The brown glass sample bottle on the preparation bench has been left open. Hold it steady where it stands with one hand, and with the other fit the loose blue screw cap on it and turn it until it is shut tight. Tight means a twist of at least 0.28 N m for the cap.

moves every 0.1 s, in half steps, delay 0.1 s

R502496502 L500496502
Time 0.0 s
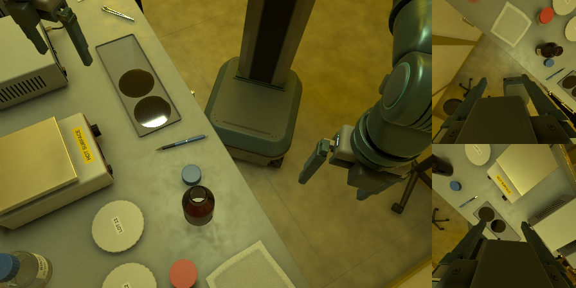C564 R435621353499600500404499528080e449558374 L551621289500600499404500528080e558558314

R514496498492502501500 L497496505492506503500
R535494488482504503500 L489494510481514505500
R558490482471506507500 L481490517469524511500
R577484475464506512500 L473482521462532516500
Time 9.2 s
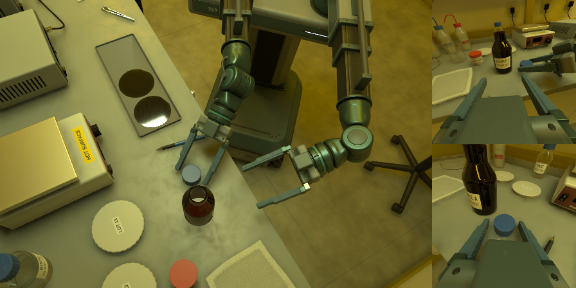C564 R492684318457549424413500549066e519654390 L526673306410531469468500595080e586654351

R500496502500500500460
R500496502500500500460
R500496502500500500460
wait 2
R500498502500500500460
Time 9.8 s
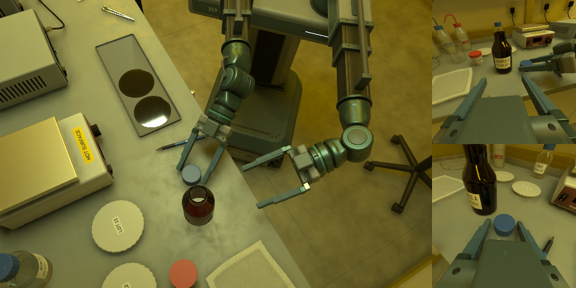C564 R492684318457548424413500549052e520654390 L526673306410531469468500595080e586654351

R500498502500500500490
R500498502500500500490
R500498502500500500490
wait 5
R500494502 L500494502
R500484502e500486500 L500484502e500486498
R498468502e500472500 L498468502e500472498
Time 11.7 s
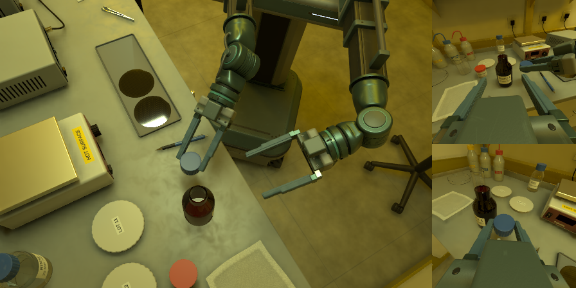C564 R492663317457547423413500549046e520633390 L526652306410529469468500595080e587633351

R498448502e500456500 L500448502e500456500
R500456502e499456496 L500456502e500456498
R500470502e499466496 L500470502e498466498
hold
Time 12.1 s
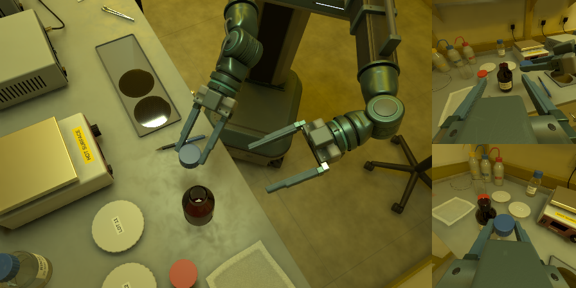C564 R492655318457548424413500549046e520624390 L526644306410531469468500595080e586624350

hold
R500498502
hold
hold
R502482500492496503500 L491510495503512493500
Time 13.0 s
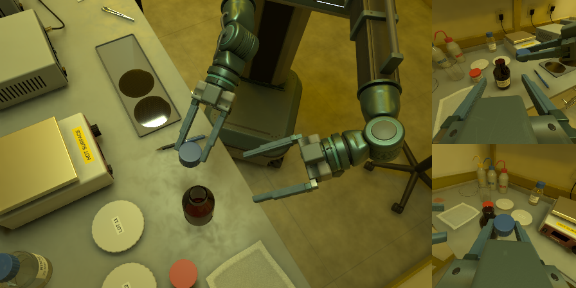C564 R493648314465539415407500538046e517624392 L520652302411544493492500600080e580624331

R515476455494464511500 L463550470499546472500
R515486455498462512500 L465546473498544474500
R515492457500464514500 L468540477496542476500
R515496457502464514500 L470536477494538477500
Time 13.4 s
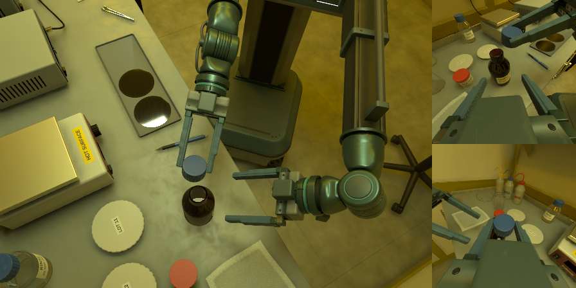C564 R495646306483535408401493516046e510624389 L513661296421559517522500598080e570624313

R515500459503466516500 L472534478492536479500
R513500469503470516500 L477526482493530483500
R511500482501478516500 L484516488496522488500
R507498493500486512500 L493506495497512492500
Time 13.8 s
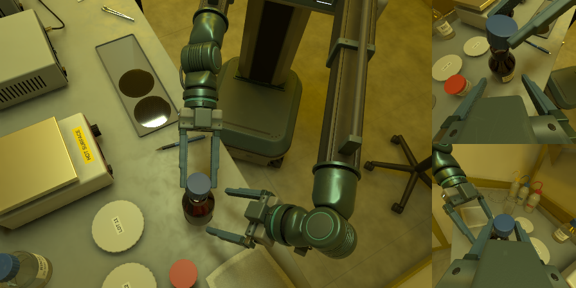C564 R498647297500536407402482493046e503624381 L508668291436570532545500589080e556624297

R504496499 L498500500
hold
hold
hold
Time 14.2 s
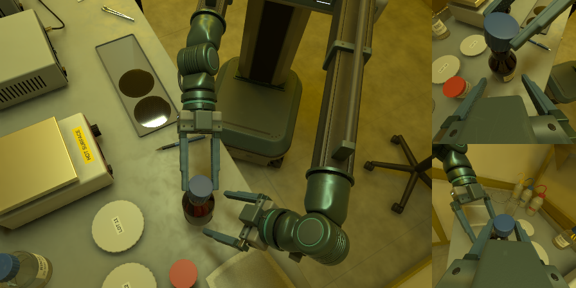C564 R498647297502536407403478489046e502624379 L507669291439572533548500588080e552624295

hold
R500498502 L489494506
R503500504502500500500 L476494512500502502500
R503502504 L463494520
R503502504502500502500 L459494523
L467494520
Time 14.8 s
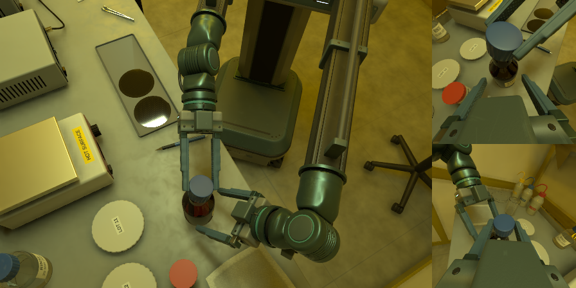C564 R499647297502537407403479489046e502624379 L502669293439571534548500587080e549624296

R503500504502500500500 L480494513
L491496506
L496496503
hold
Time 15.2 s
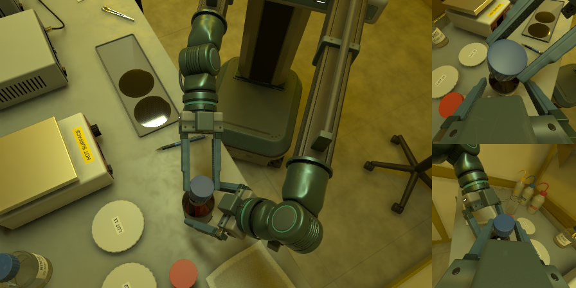C564 R499648297502538408403479489046e502624379 L497669296439571534548500587080e544624299

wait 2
L500496502500500500460
L500496502500500500460
L500496502500500500460
hold
L500496502500500500460
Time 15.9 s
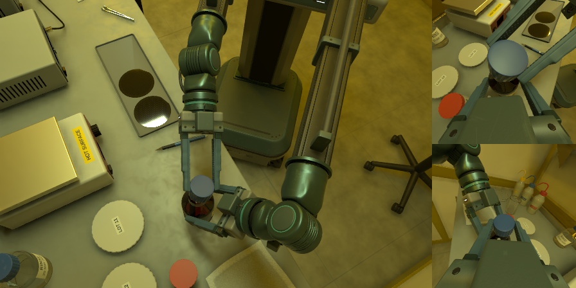C564 R499648297502538408403478489046e502624379 L497669296439571534548500587067e544624299

L500496502500500500490
L500496502500500500490
L500496502500500500490
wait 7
L501494504
hold
hold
hold
R500502500504500499500
R500508498506500501500
R498506498
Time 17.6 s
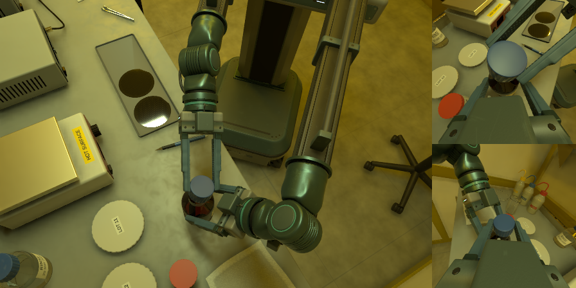C564 R499649297502539408403479489046e502624379 L497669296439571534548500587067e544624299

R498502500504500499500
R496500501
R494498499
R491496497
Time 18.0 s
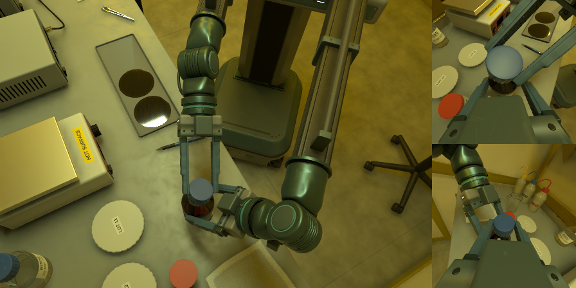C564 R498650296502542409403479488046e502624378 L497669296439571534548500587067e544624299

R494496499
R494496499500504490500
R494498499501510480500
R494500501504514475500
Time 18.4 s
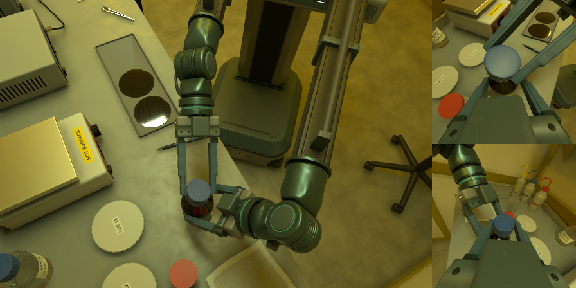C564 R497651296503542409402482488046e500624377 L497669296439571534548500588067e544624299

R496500501504514477500
R498498500502508486500
hold
hold
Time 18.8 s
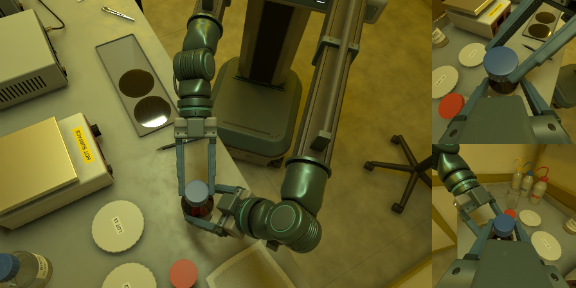C564 R497652296503543410400498496046e500624377 L497669296438571534548500588067e544624299

R500502502504502499500
R500506502506502497500
R500508500508502497500
R500510500508504499500
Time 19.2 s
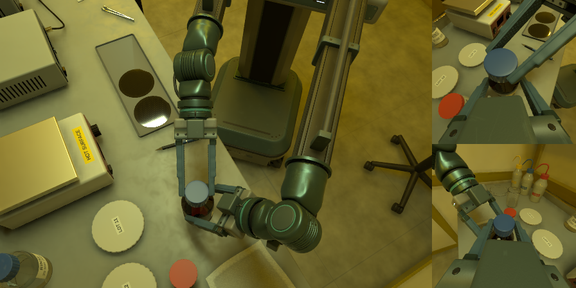C564 R497653296503545411400500497046e500624376 L497669296438571534548500588067e544624299

R498506502506516501500
R498500502502530502500
R498502500502540502500
R496502501502544500500
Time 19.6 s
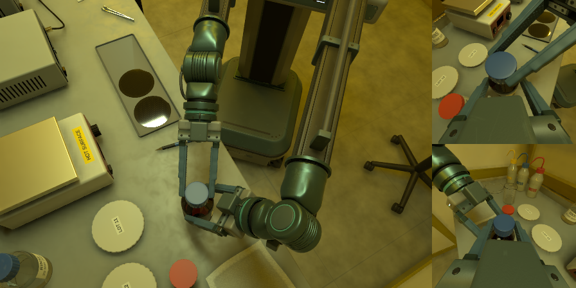C564 R496654296493548412400500508046e505624375 L497669296439571534549500587067e544624299

R496502503502548500500
R494502503504556499500
R494502503502562500500
R494500503502552500500
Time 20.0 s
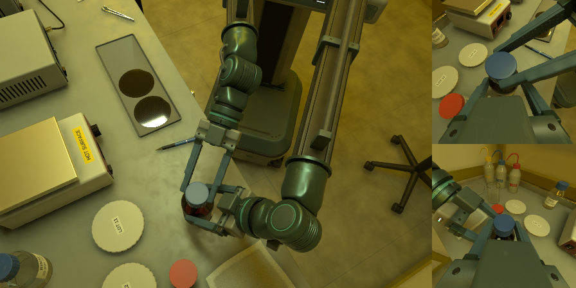C564 R496654296463548420409500542046e520624370 L497669296438571534548500588067e544624299

R494500503502536500500
R494500503502520498500
hold
R496500503502502500500
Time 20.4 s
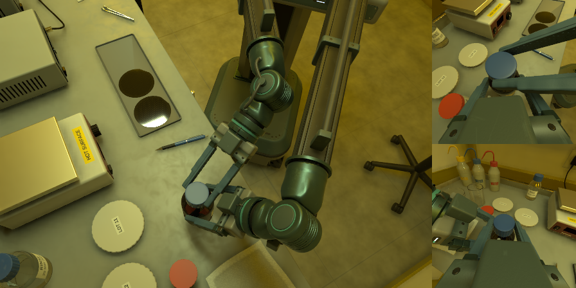C564 R496654296442548434425500566046e531624362 L497669296438571534548500588067e544624299

hold
R496500503502500500511
hold
hold
hold
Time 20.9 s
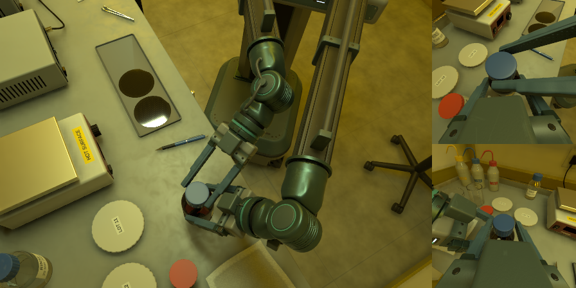C564 R496654296442548434425500566056e531624362 L497669296438571534548500588067e544624299

R500496502500496500500
R502496502500480500500
R502498502500462500500
R502496502500452500500
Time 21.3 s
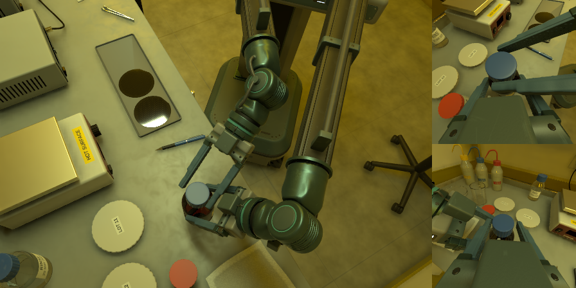C564 R496655296449549429419500558057e528624364 L497669296438571534548500587067e544624299

R502496502500450500500
R504496501500450498500
R504494501498450500500
R502494502498452500500
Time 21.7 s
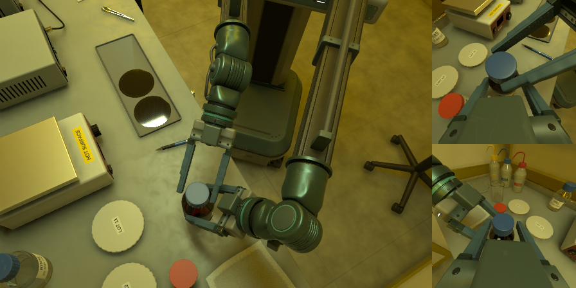C564 R496655296478549416403500526057e514624373 L497669296438571534548500587067e544624299

R502494502500452500500
R504494501500452500500
R506494501500448500500
R506494501498438500500
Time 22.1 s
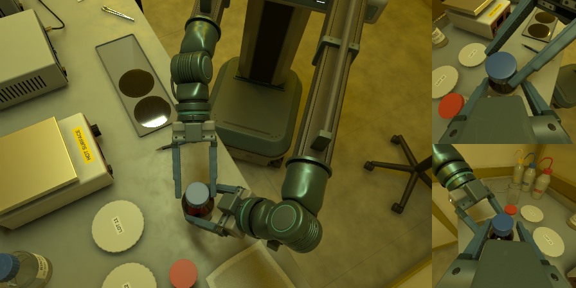C564 R496655296512549414401500486057e495624374 L497669296438571534548500587067e544624299

R506492501498428500500
R509492503498420498500
R507492505498414498500
R505492505498410500500
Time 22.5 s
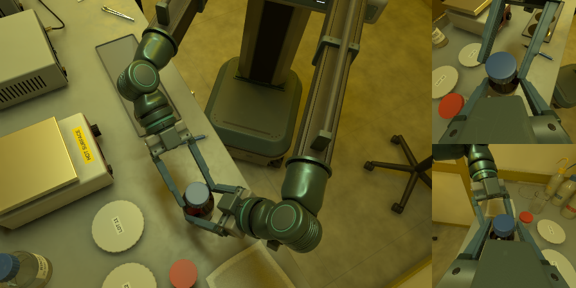C564 R497655296551548429419500442057e478624366 L497669296438571534548500588067e544624299

R505494507498408500500
R505496507500408500500
R503496508500412500500
R501496506500430500500
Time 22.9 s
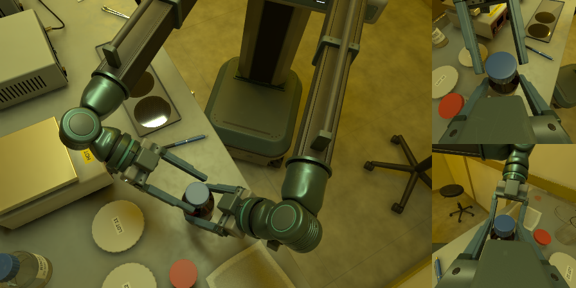C564 R498654297586547482480499402057e454624331 L497669296438571534548500587067e544624299

R501496504500452500500
R503496504502474500500
hold
hold
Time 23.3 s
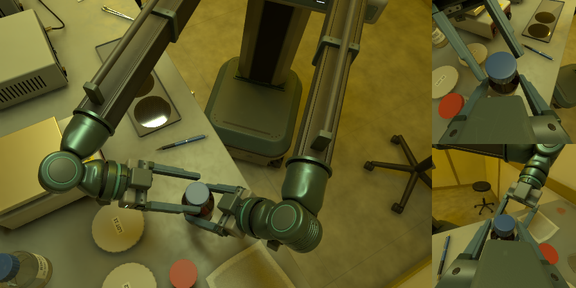C564 R498654297588547502502500400057e453624319 L497669296438571534548500587067e544624299

R500496502500500500500
R500496502500500500460
R502496502500500500460
R502496500500502500460
hold
R500496500500504500460
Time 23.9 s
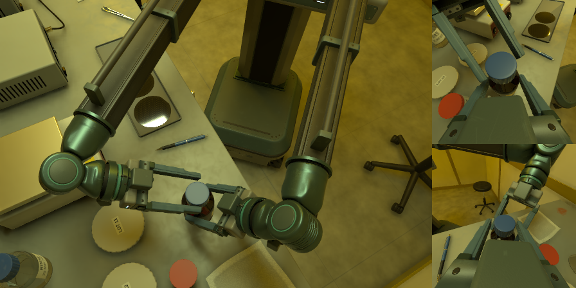C564 R498654297588547502502500400047e453624319 L497669296438571534548500587067e544624299

R500496502500516500490
R502496502500532500490
R502496500500552500490 L500494502500500500500
R502496498500570500500
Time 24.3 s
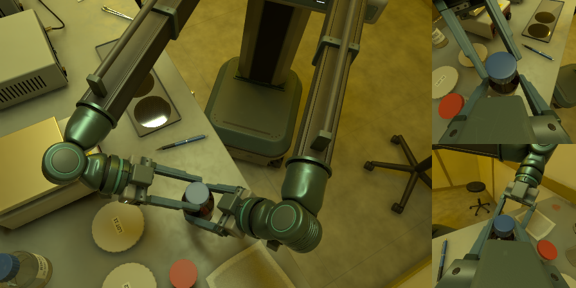C564 R498654297587548487485500401045e454624331 L497669296438571534549500587067e544624299

R502496498500578500500 L500494502
R500496498500580500500
R500498498502580500500
R500498498502580500500
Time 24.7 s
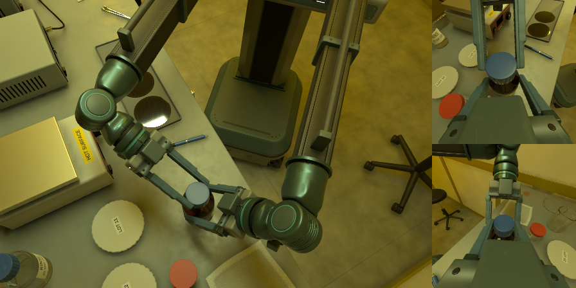C564 R498654296570548447440500420045e464624352 L497669296439571534549500587067e544624299

R499500496502580500500
R498500498502578500500
R498502498502568500500
R498502498502558500500
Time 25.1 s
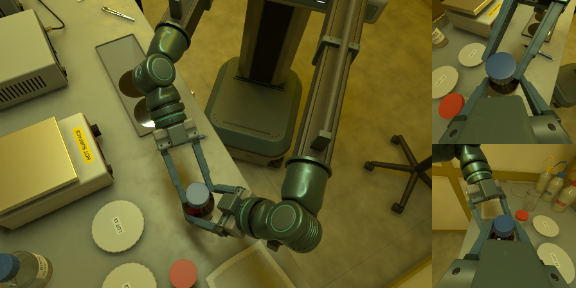C564 R497654296523548415404500473045e492624374 L497669296439571534549500587067e544624299

R498502498504552499500
R498502498504548499500
R498504500504546499500
R498504500504546499500
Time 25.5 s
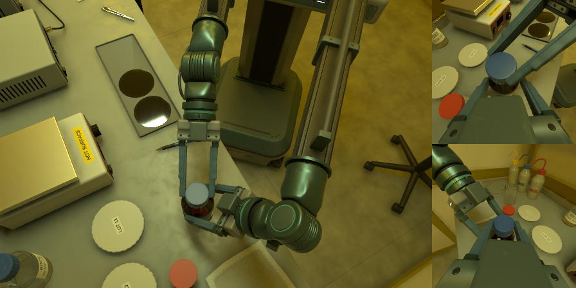C564 R497654296494547412400500507045e505624375 L497669296439571534549500587067e544624299

R498504500504550497500
R498504500504556497500
R496504501504558497500
R496502503502550498500
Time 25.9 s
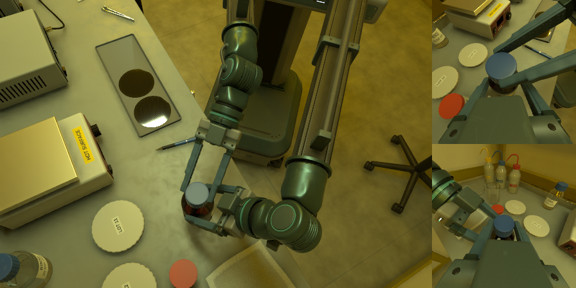C564 R496654296463547420409499542045e521624371 L497669296439571534549500587067e544624299

R496502503502536498500
R498502500502518498500
hold
R498502500502502498500
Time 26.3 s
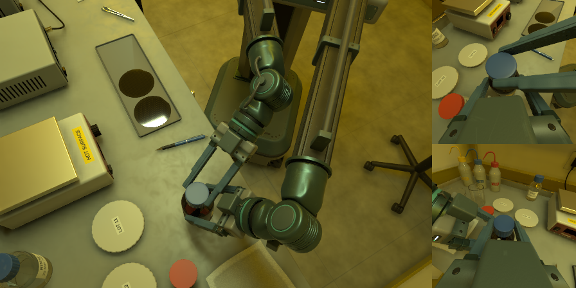C564 R496654296443547433424500564045e530624363 L497669296439571534549500587067e544624299

hold
R498502500502502498512
R498502500502500498500
hold
hold
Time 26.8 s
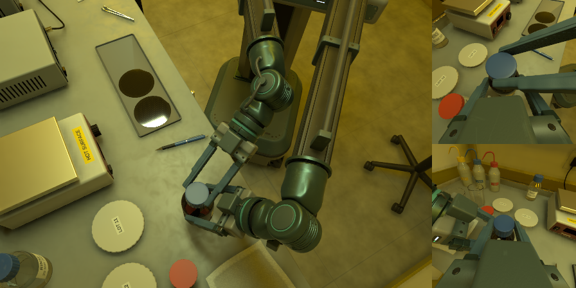C564 R496654296443547433424500565046e531624363 L497669296439571534549500587067e544624299

R500500500502496498500
R502498502500478500500
R502496502500460500500
R500496502500452500500
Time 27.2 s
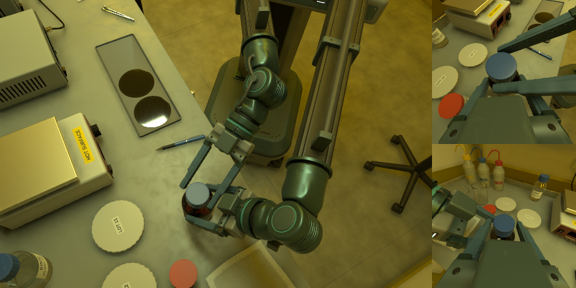C564 R496655296454549426415500553057e525624367 L497669296438571534549500587067e544624299

R502496500500452500500
R504496501500452500500
R504494501500452500500
R502494502498452500500
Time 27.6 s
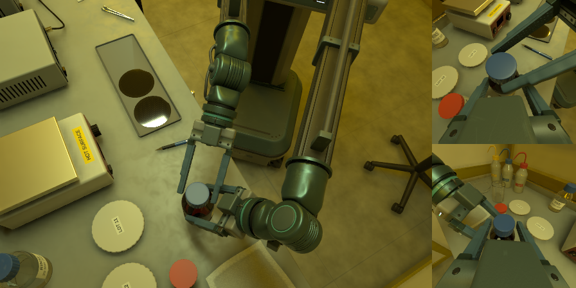C564 R496655296479549415403500524057e514624373 L497669296438571534549500587067e544624299

R502494502500452500500
R504494501500452500500
R506494501500446500500
R506494501500434498500
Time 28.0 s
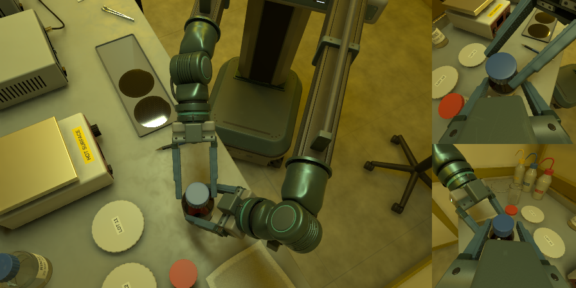C564 R497655296514549414401500484057e494624374 L497669296438571534549500587067e544624299

R507492503498424498500
R507490503496418501500
R507492505496412501500
R505492505498410500500
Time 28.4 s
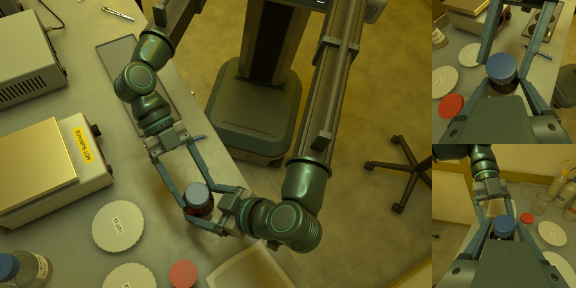C564 R498655296554548431421500439057e476624365 L497669296438571534549500587067e544624299

R503494508500410500500
R503496508500410500500
R501496506500414500500
R501496506502432500500
